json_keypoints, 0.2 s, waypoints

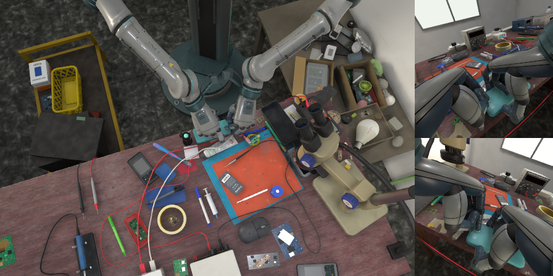R 530 255 7, -19 31 -93, 81 59 3, 24, tips 16 18 107, 16 80 105, 6 34 80, -8 30 73, -17 31 65. L 524 276 21, 25 -37 -90, -91 -40 -8, 0, tips 22 -45 80, 18 -48 119, 6 -36 87, -9 -32 78, -20 -32 71. Camera 860 341 1011, -27 -11 -96, -32 95 -2
{"right": {"points": [553.5, 218.1, 118.5, 512.5, 241.9, 6.1, 548.2, 268.2, 7.4], "thumb": [16.2, 17.6, 106.9], "index": [16.3, 79.7, 105.3], "middle": [6.4, 34.3, 80.0], "ring": [-8.1, 30.0, 72.7], "little": [-17.2, 30.6, 64.8]}, "left": {"points": [494.7, 320.9, 128.9, 515.0, 272.3, 20.6, 533.3, 280.4, 22.2], "thumb": [21.8, -45.2, 79.8], "index": [18.0, -48.5, 118.8], "middle": [6.1, -36.5, 87.0], "ring": [-9.0, -31.7, 78.0], "little": [-19.9, -32.2, 71.3]}}

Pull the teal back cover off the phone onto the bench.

{"right": {"points": [556.0, 217.7, 122.3, 519.9, 246.3, 10.6, 542.5, 262.8, 11.1], "thumb": [16.2, 22.9, 105.9], "index": [16.5, 72.5, 103.9], "middle": [6.4, 34.4, 80.0], "ring": [-8.2, 30.0, 71.2], "little": [-16.4, 30.8, 65.0]}, "left": {"points": [495.2, 321.3, 125.7, 515.1, 272.7, 17.4, 533.4, 280.7, 18.9], "thumb": [21.6, -45.5, 80.2], "index": [17.0, -54.8, 120.8], "middle": [6.3, -36.1, 87.3], "ring": [-9.1, -31.6, 77.7], "little": [-19.8, -32.2, 71.2]}}
